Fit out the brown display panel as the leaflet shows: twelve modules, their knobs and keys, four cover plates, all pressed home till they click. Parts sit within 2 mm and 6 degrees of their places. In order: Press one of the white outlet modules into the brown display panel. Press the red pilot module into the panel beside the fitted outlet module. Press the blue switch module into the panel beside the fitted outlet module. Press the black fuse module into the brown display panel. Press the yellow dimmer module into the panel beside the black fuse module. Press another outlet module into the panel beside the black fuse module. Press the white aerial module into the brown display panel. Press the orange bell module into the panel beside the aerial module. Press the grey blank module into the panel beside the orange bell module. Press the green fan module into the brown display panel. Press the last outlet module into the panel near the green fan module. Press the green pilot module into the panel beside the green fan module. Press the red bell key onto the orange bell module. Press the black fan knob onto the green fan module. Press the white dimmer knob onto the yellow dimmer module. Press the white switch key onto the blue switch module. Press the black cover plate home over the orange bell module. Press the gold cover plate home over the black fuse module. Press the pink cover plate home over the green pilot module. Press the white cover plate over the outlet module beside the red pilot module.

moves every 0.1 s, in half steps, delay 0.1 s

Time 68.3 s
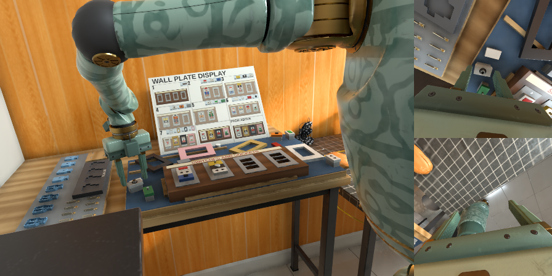C520 R670576457500600500599500488110e717515402 L440590425500600501584499554048e460497366

Le500508500
hold
L501500498
hold
L501500498500502500479
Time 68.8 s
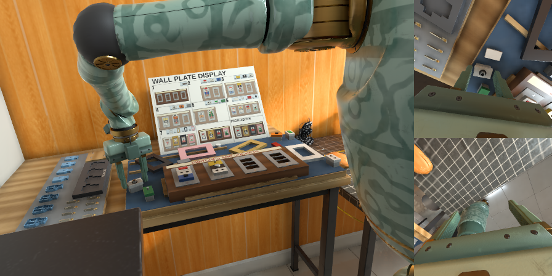C520 R670576457500600500599500488110e717515402 L441591425500600501584499554048e460498367

L500498500
L500498500500500500500
hold
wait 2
L503496499
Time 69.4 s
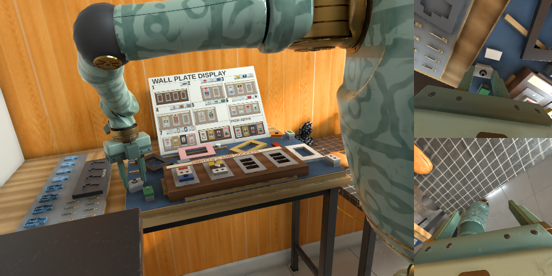C520 R670576457500600500599500488110e717515402 L441591425500600501585499553038e460498367

L514476504500502500500
L531454507500504500500
L569448513500508500500
L602452521500512500500
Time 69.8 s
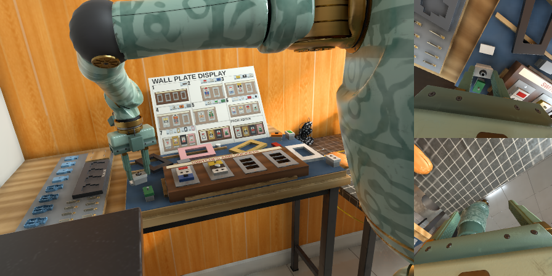C520 R670576457500600500599500488110e717515402 L445585427500600501586499552038e460497364

L622460526500514500500e500498504
L628470527500516500500e499504518
L630476529501516498500
L632482528499516497500
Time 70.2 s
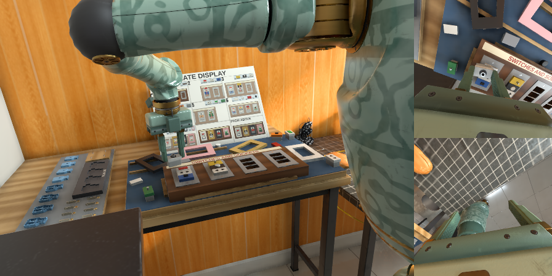C520 R670576457500600500599500488110e717515402 L471577432499600501591500542038e460496364

L632488528499516497500
L632492528499516497500
L630498529499516497500
L623506524500514500500
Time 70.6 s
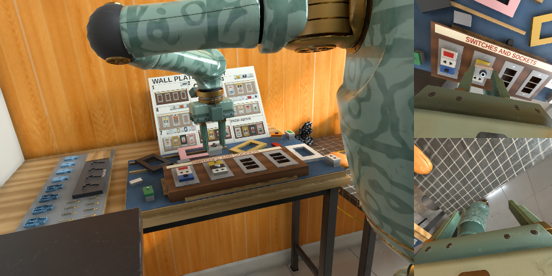C520 R670576457500600500599500488110e717515402 L499574438500600501595500531038e460497379

L594516519500512500500
L563524512501508498500
L532524505e513506533
L509518501
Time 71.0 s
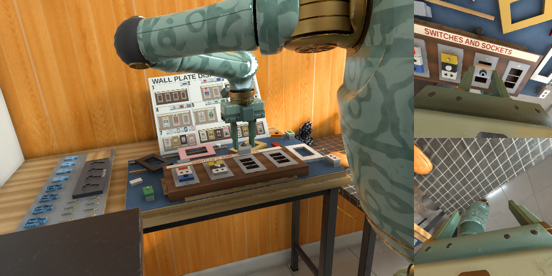C520 R670576457500600500599500488110e717515402 L518578442500600501597500523038e465502397

L500512500
L498510499
L498506499
hold
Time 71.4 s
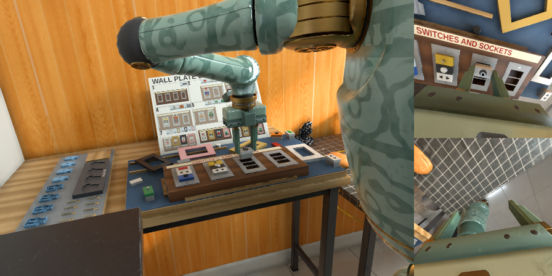C520 R670576457500600500599500488110e717515402 L518581443500600501597500524038e465502399

L501502498
hold
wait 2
L499500497500502500500
L500500496
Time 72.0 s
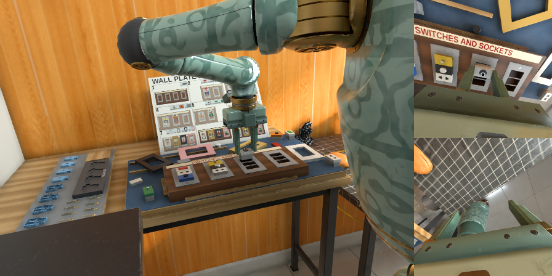C520 R670576457500600500599500488110e717515402 L518582443500600501597500524038e466502399

L500502496498502499500
hold
L500508500
L500512500
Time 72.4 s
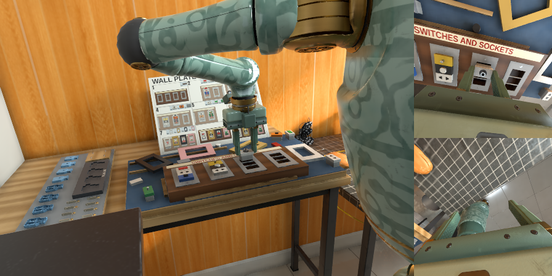C520 R670576457500600500599500488110e717515402 L518582442500600500598500522038e466502399

L500512500
L501512498
L501514498
hold
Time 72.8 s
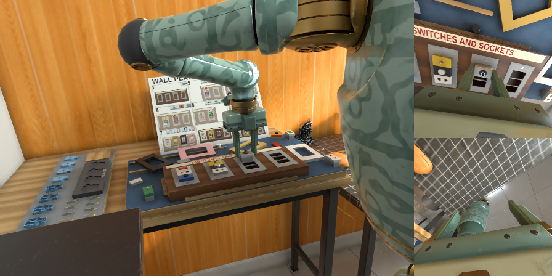C520 R670576457500600500599500488110e717515402 L518584442500600501597499522038e466503399

hold
L501514498
L501522498
L501528498
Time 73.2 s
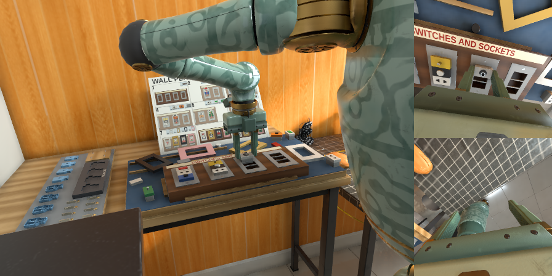C520 R670576457500600500599500488110e717515402 L518585442500600501597500522038e466503400

L499530497
L499530497
hold
L499512497
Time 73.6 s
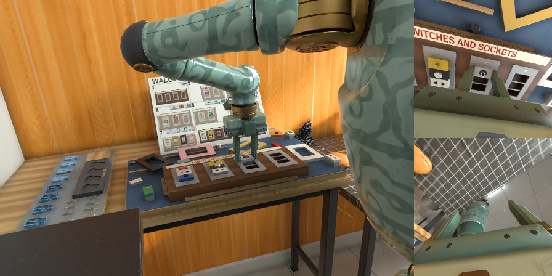C520 R670576457500600500599500488110e717515402 L518587442500600501597500522038e466504400

L499504497
L501502498
hold
hold
hold
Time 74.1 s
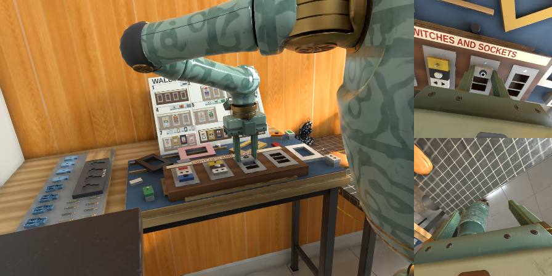C520 R670576457500600500599500488110e717515402 L518587442500600501597500522038e466504400

L500500500500500500500
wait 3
L500500500500500500510
L501500498500500500509
hold
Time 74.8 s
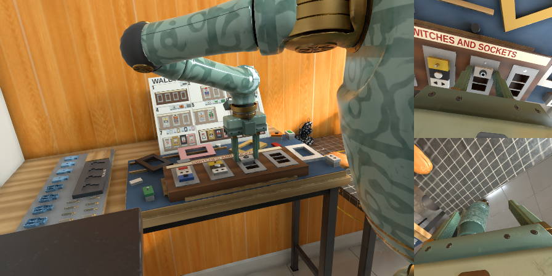C520 R670576457500600500599500488110e717515402 L518587442500600501597500522048e466504400

hold
L499496497
L498480499
L501460503
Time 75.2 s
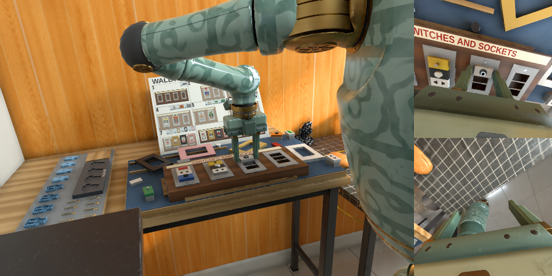C520 R670576457500600500599500488110e717515402 L518586442500600501597500522047e466504400

L519458530500508500500
L543468565497516501500
L558480590497520501500
L563490598500522500500
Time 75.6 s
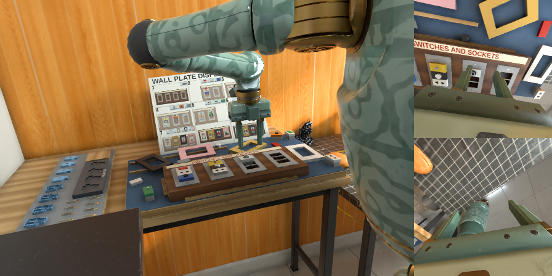C520 R670576457500600500599500488110e717515402 L524578451500600500599500515047e469503405

L561498597502524501500
L563500598502524501500
L563504598502522501500
L563508598501522498500
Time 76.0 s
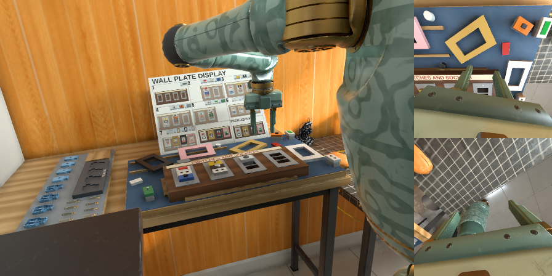C520 R670576457500600500599500488110e717515402 L537578473500600499600500497047e483506424

L562514595501522498500
L556520589503522499500
L543526568503518502500
L527530544502510501500
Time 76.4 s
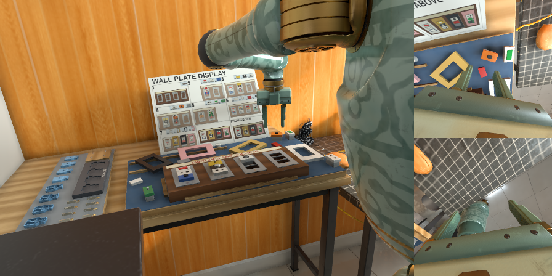C520 R670576457500600500599500488110e717515402 L550581493500600499598500481047e502510438

L512526523503504499500
L502520508503502499500
L497512501
L498506499
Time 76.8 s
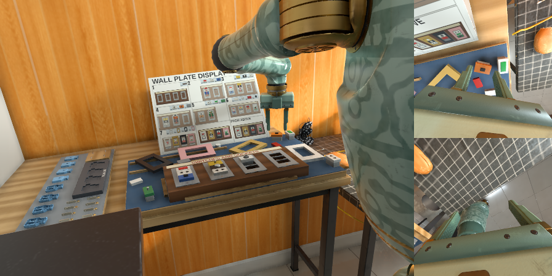C520 R670576457500600500599500488110e717515402 L553586497500600500598500478047e511514441

hold
hold
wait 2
L499510497e502498501
L499520497
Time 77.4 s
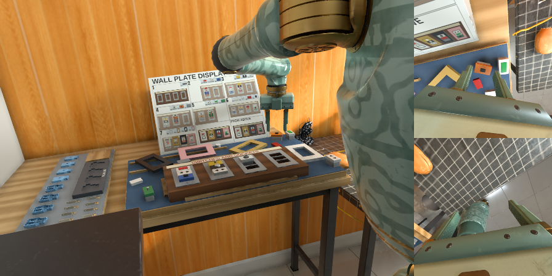C520 R670576457500600500599500488110e717515402 L553586497500600500598500478047e511514441

L501518498
L501514498
L500506500
L500502500
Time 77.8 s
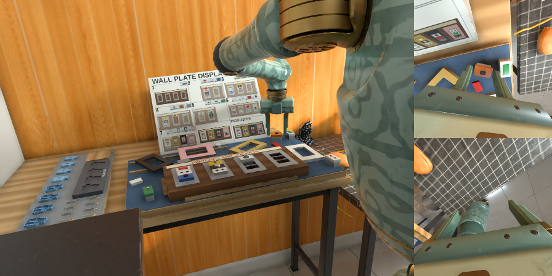C520 R670576457500600500599500488110e717515402 L553590497500600500598500478047e512515441

hold
hold
L498498499500500500480
hold
hold
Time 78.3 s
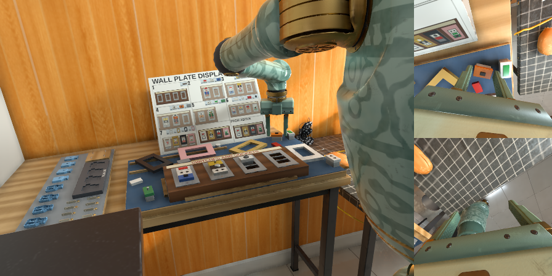C520 R670576457500600500599500488110e717515402 L553591497500600500598500478038e512516441

hold
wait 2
L498496496
L491484480502496501500
L480468460502492501500
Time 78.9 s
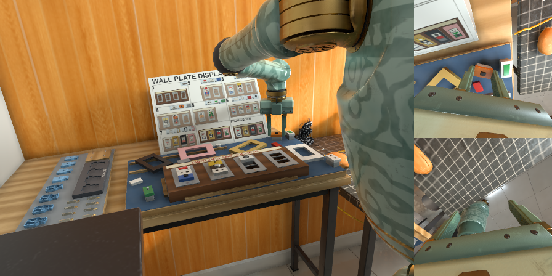C520 R670576457500600500599500488110e717515402 L552590496500600500598500479038e511515441

L463458434500486500500
L451454410498480499500
L444454399498478499500
L441456395498478499500
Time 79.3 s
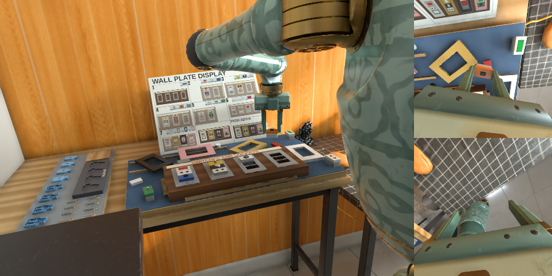C520 R670576457500600500599500488110e717515402 L544581481500600502600500490038e496509434

L442460393498478499500
L440464390497476501500
L440468390497476501500
L440474390497476501500
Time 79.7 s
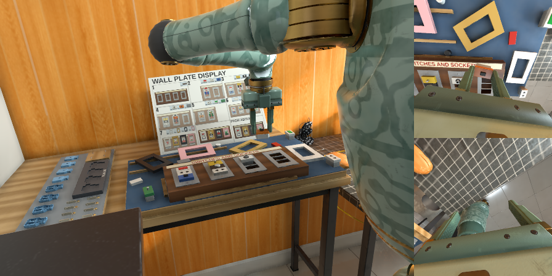C520 R670576457500600500599500488110e717515402 L531573458500600502600500507038e477503418

L443490396497478501500
L449508406497480501500
L468530441498488499500
L488546477498496499500
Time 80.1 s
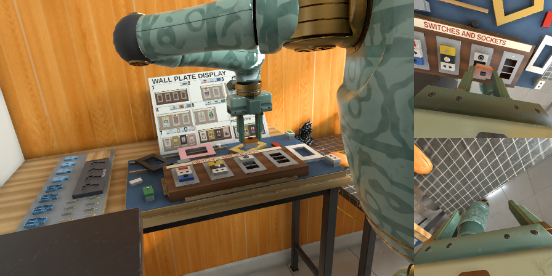C520 R670576457500600500599500488110e717515402 L520573438500600501597500523038e465500397

L498542496
L502524501
L500512500
L499510497
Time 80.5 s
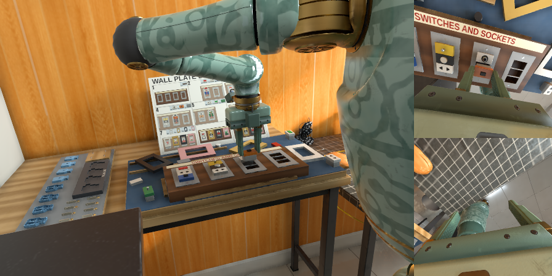C520 R670576457500600500599500488110e717515402 L520580437500600501597500523038e464502396

hold
L500504500
hold
hold
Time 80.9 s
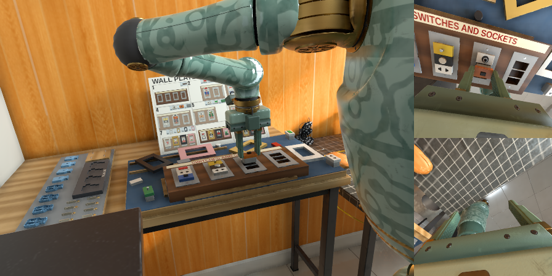C520 R670576457500600500599500488110e717515402 L519582436500600501597500523038e465502396

L500498500
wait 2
L500500500
L498502499
L498508499
L500514500
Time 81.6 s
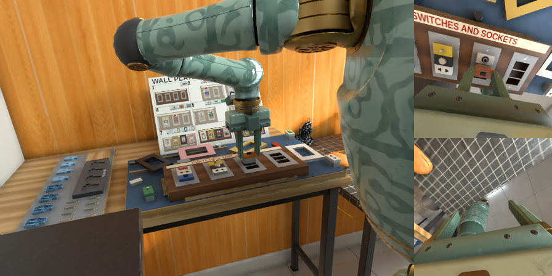C520 R670576457500600500599500488110e717515402 L519582437500600501597500523038e465502396

L501514498
L501512498
hold
hold
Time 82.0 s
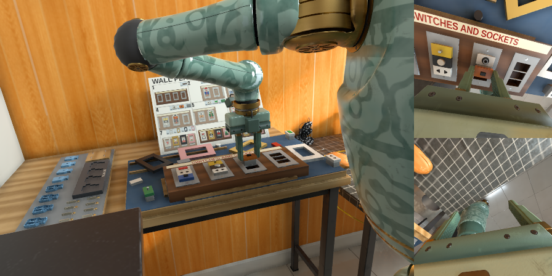C520 R670576457500600500599500488110e717515402 L519583437500600501597499523038e465503396

L501502498
L501494498
L500490500
hold
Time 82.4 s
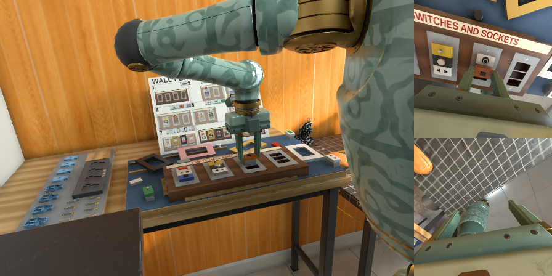C520 R670576457500600500599500488110e717515402 L519583437500600501597500523038e465503396

L498502499
L500510500
L500512500
L500510500
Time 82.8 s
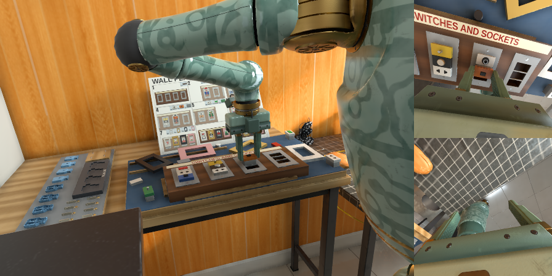C520 R670576457500600500599500488110e717515402 L519584437500600500597500523038e465503396

L500506500
hold
hold
L500514500
L500522500
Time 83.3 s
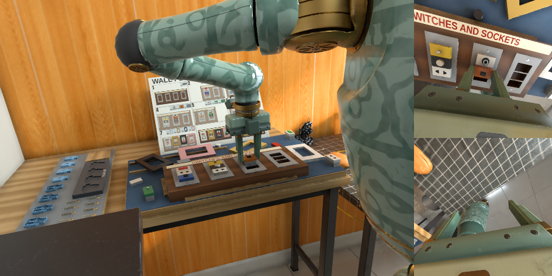C520 R670576457500600500599500488110e717515402 L519585437500600501597500523038e465503397

L500524500
L501528498
L500526500
hold
